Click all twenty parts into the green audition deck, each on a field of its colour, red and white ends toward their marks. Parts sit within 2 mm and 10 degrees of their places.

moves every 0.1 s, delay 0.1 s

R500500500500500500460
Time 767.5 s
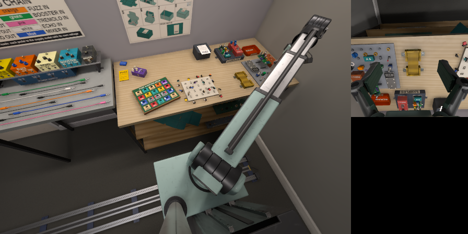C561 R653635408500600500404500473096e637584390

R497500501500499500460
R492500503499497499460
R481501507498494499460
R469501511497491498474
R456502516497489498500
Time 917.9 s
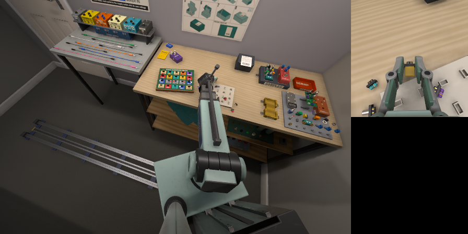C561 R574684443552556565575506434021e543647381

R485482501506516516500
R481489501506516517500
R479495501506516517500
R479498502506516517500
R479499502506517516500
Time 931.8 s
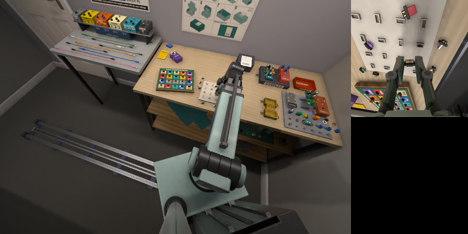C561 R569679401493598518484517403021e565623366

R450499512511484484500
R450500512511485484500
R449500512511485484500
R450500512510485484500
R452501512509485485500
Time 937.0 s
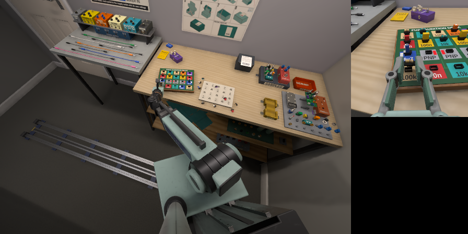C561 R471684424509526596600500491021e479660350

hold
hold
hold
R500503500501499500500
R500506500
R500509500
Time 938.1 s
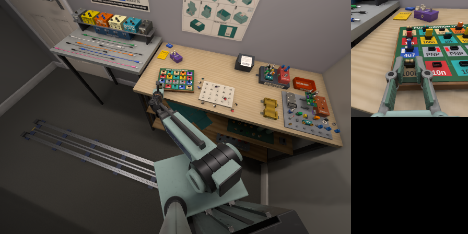C561 R471687424507524597600500492021e479664350

R500502501
R500499500
R500498500
hold
R500498500
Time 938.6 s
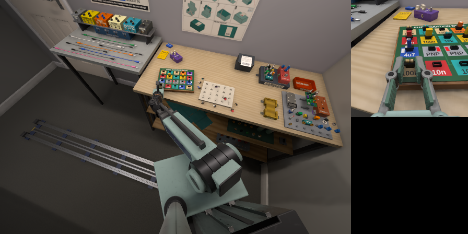C561 R471687424507525597600500492021e480663350

hold
hold
R500499500501500500510
R500500500501500500508
hold
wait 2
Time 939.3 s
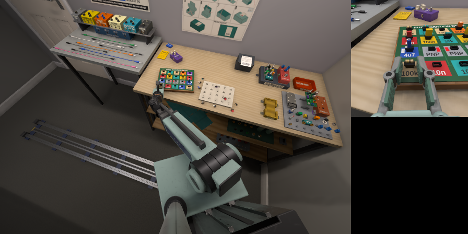C561 R471687424507525597600500492029e480663350

R500500499
R500498497
R500494495500501500500
R501488496500504500500
R502482498500509500500
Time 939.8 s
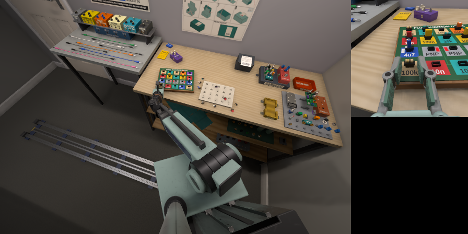C561 R471686423509525597600500491029e479662349

R505478504500515500500
R508477508499520500500
R512477513499523500500
R516477516500525500500
R519477519500525500500
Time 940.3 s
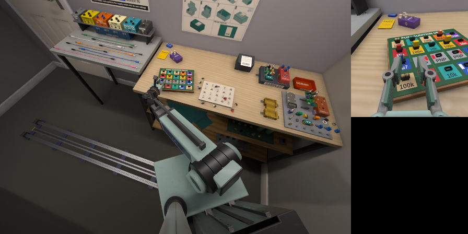C561 R475676427535525590593500464029e469654356

R519477520500525500500
R520479521500525499500
R520481521500525499500
R520482521500525500500
R520484521500525500500
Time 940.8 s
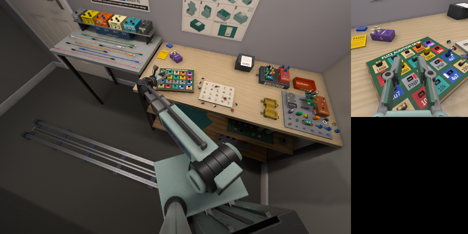C561 R483667435565525572574500433029e461648374

R520485521500525500500
R520487521500525499500
R520489521501525499500
R519491520500525500500
R517493519500525500500
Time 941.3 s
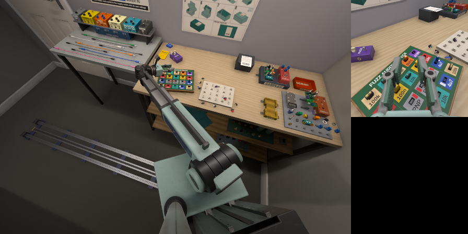C561 R492662444586525544545500411029e456644398

R514493516500524500500
R510495512500520500500
R506497508500515500500
R504499504500509500500
hold
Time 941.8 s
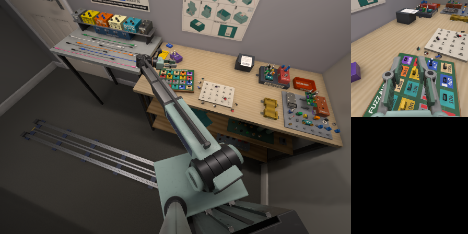C561 R496660449595526519520500402029e454642416

hold
hold
hold
B502502498
B504506494
B507510490
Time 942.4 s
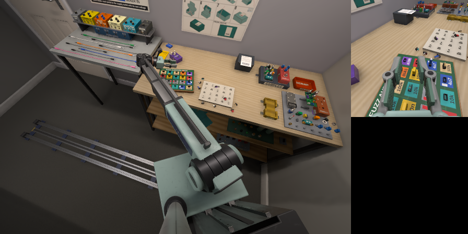C561 R496660449595526518519500402029e454642417

B510514486
B512518482
B514522479
B516527475
B518531471
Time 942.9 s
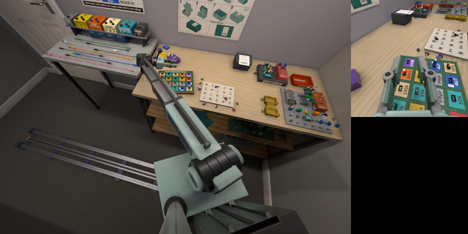C561 R496660449595526518519500402029e454642417

R499500500 B521535468
B522539465
B522544462
B523548459
B523553457
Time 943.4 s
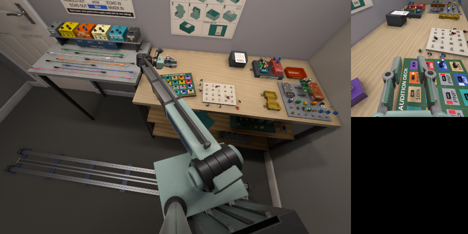C561 R496660449595526518519500402029e454642417

B522557454
B522560452
B521564451
B519567449
B517569448
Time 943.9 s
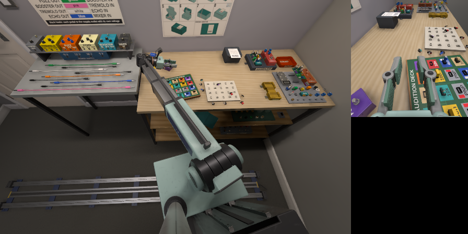C561 R496660449595526518519500402029e454642417

B514571447
B512573447
B509574447
B505574447
B503573447
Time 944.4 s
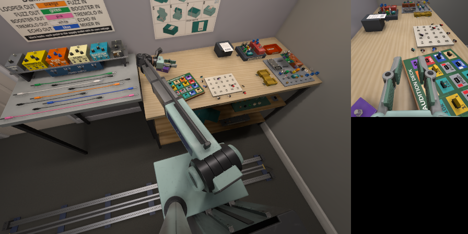C561 R496660449595526518519500402029e454642417

B500572447
B497570448
B495568450
B492565452
B489561454
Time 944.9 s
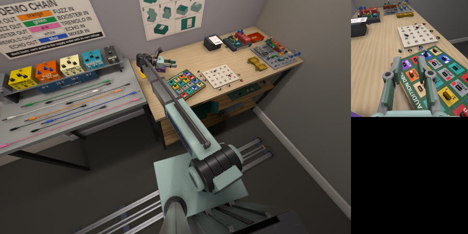C561 R496660449595525518519500402029e454642417

B488557456
B488554458
B487549460
B486544463
B487540467
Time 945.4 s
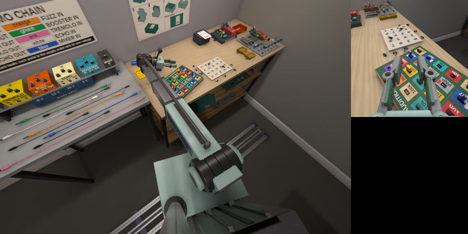C561 R496660449595525518519500402029e454642417

B487536470
B487530474
B489526477
B491521481
B492517485
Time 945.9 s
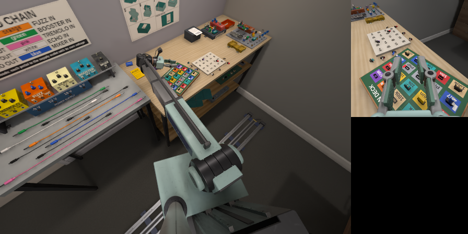C561 R496660449595525518519500402029e455642417

B495512489
B496508492
hold
hold
hold
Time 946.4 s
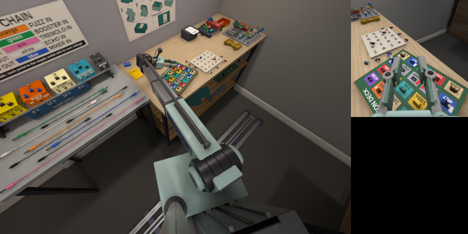C561 R496660449595525518519500402029e454642417

hold
hold
R501500501499502503500
R501500503499505507500
R503499506499510512500
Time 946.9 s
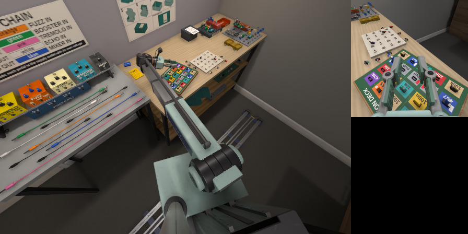C561 R496660450595528516517500401029e454641418

R504499508499513515500
R507499511499515518500
R508500512499516519500
R509500513500516519500
R509501513501516518500
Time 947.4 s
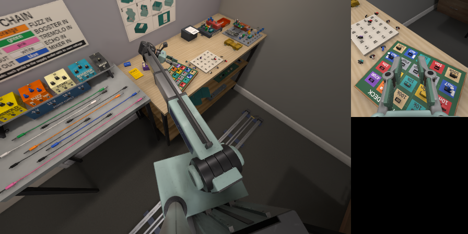C561 R499660454586551496495500400029e461630433

R509500513502517518500
R509501513503517518500
R510502513504517518500
R510503513504517517500
R510503513505518516500
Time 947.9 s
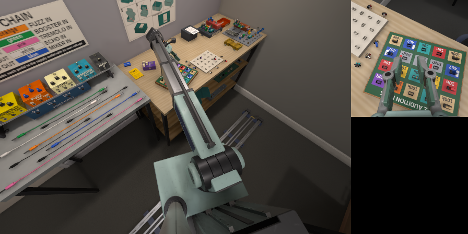C561 R503660459567572480471500404029e473620447

R510503513506518516500
R510504513507518515500
R510505512508518515500
R510506512508519514500
R510506512509519513500
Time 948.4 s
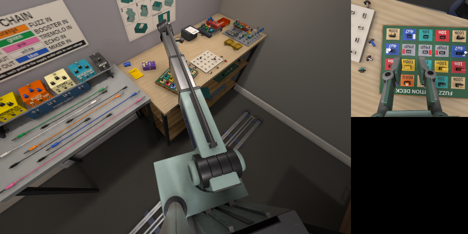C561 R507662465542587474446501416029e489614455

R510506511509519512500
R510506511510519512500
R509507511510520511500
R510508511510520510500
R509508511510521509500
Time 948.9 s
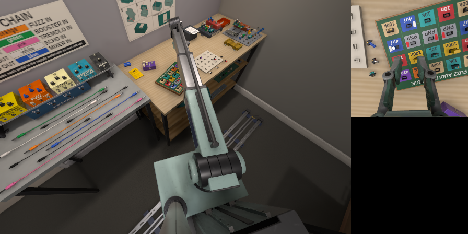C561 R511665470520595478424500434029e504612457

R510509511511521508500
R509509511511521507500
R509510511511521506500
R509510511511521505500
R508510510511521504500
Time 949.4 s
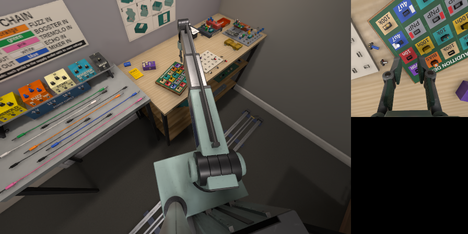C561 R515669474505599489408500461029e515614455

R509509510511522504500
R508510510511522503500
R508510511510523502500
R507510511510523501500
R508510511509523500500
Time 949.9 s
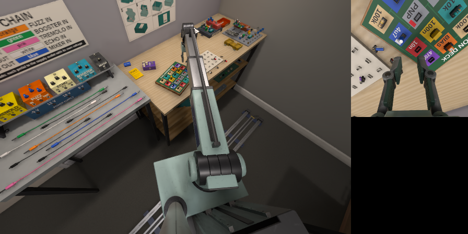C561 R519674479500600504400500493029e521617451

R508510510508523500500
R508510510508523499500
R508510511507523499500
R507510511507523498500
R507510511506524498500
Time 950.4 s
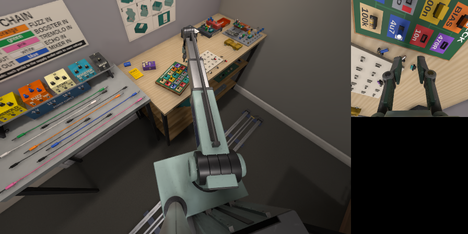C561 R522678483504599515404500527029e521622450

R507511511506524498500
R507510511505524498500
R507510512505524497500
R506510512504524497500
R506510511503524497500
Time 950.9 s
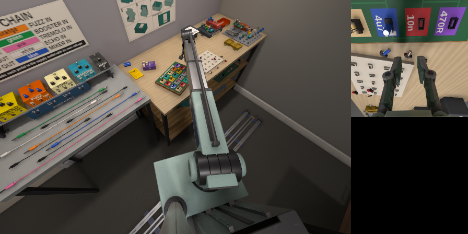C561 R525682488514597519419500559029e519626452

R506510511503524498500
R505510510502524498500
R504510508502523498500
R503507506501520498500
R502505504501515498500
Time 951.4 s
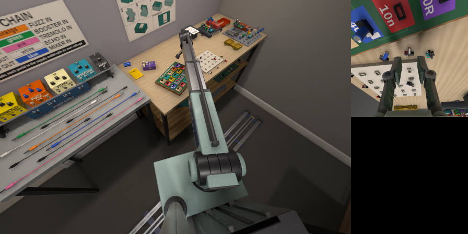C561 R527686492523596516444500583029e516631458

hold
hold
R501500500500501500500
hold
hold
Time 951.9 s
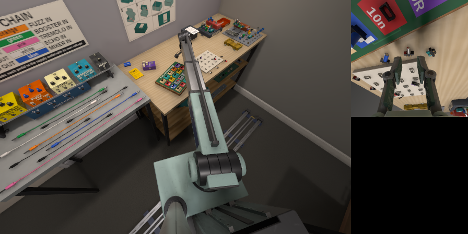C561 R528687493525596514450500587029e515631459

hold
R500506500500499500500
R501511500
R501517500500499500500
R501517500500499500500
R500515500
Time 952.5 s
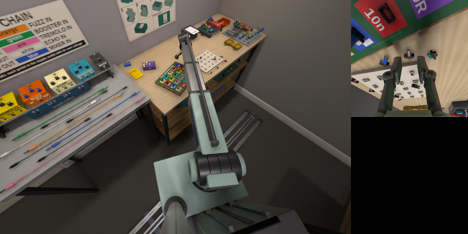C561 R528691493525596515449500586029e516635459

R500511500
R500506499
hold
R500501500
R500500500500500500471
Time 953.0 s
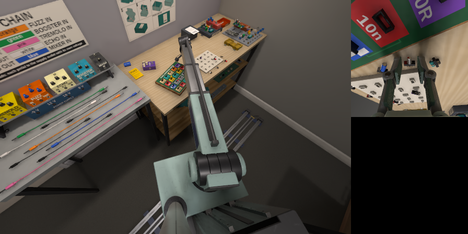C561 R528694492525596515449500586029e516638459

hold
R500500500
hold
hold
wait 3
R500494500
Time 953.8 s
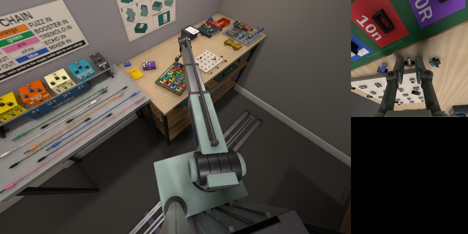C561 R528694493525596515449500586021e516638459

R500487500
R500474499500502504500
R500465497500504508500
R499461493500507514500
R497463489500509518500
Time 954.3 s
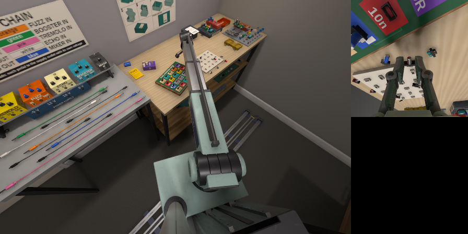C561 R528684492518597514452496588021e519628459

R495471484500511520500
R494479481501511522500
R493488478501511522500
R492494478501511522500
R492498478500511522500
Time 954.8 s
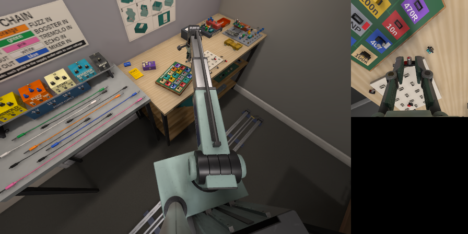C561 R525675484490598514470483594021e531620450

R492500477500511522500
R493500477500512522500
R492500477501512522500
R492501477501511522500
R492501476501511522500
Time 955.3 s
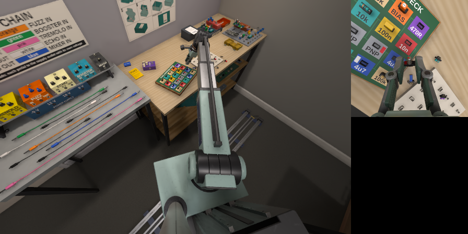C561 R522675474462591519493477597021e542624438

R492501476500511522500
R492501477500511522500
R492501477500511522500
R492502477501511522500
R492501476501512522500
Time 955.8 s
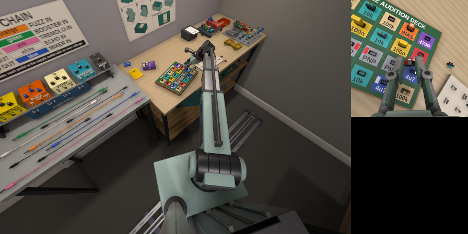C561 R518676464439574528517478596021e550632423

R491502476501512522500
R491502476501512522500
R491503476500511522500
R491505477500511522500
R491508478500511522500
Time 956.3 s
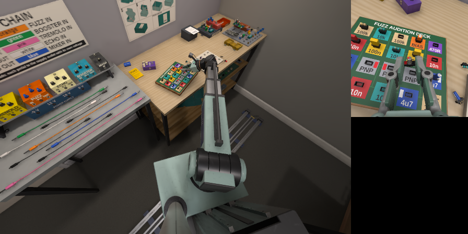C561 R514677454424551540539486591021e554644406

R493513480501511522500
R494517483501511521500
R496517488501509517500
R497513492500507513500
hold
